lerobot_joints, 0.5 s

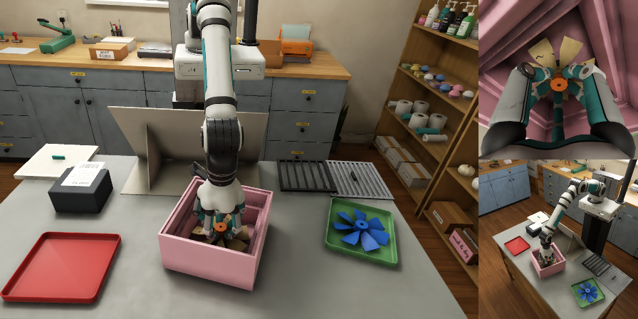R joints -1 61 70 0 49 -72, 720 12 62, 0 0 -100, 29 96 0, 36, tips 0 -26 146, 24 -8 147, 16 21 147, -16 21 147, -24 -8 147. Torso joints 804. Base. Camera 1216 -32 599, -82 13 -56, 13 99 5
{"j1.pos": -0.9, "j2.pos": 60.8, "j3.pos": 70.0, "j4.pos": 0.1, "j5.pos": 49.3, "j6.pos": -72.3, "grip.pos": 23, "thumb_x.pos": 0.0, "thumb_y.pos": -25.6, "thumb_z.pos": 146.5, "index_x.pos": 24.3, "index_y.pos": -7.9, "index_z.pos": 146.8, "middle_x.pos": 15.5, "middle_y.pos": 20.9, "middle_z.pos": 147.2, "ring_x.pos": -15.7, "ring_y.pos": 21.1, "ring_z.pos": 146.9, "little_x.pos": -24.5, "little_y.pos": -8.1, "little_z.pos": 146.7, "t1.pos": 804.4, "forward.pos": 0.0, "left.pos": 0.0, "turn_left.pos": 0.0}

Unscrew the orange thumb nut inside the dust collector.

{"j1.pos": -0.9, "j2.pos": 60.6, "j3.pos": 70.2, "j4.pos": 0.1, "j5.pos": 49.3, "j6.pos": -12.2, "grip.pos": 23, "thumb_x.pos": 0.0, "thumb_y.pos": -25.7, "thumb_z.pos": 146.3, "index_x.pos": 24.9, "index_y.pos": -7.3, "index_z.pos": 146.9, "middle_x.pos": 15.3, "middle_y.pos": 21.1, "middle_z.pos": 147.1, "ring_x.pos": -14.7, "ring_y.pos": 21.1, "ring_z.pos": 146.9, "little_x.pos": -23.9, "little_y.pos": -7.8, "little_z.pos": 146.5, "t1.pos": 804.4, "forward.pos": 0.0, "left.pos": 0.2, "turn_left.pos": 0.0}
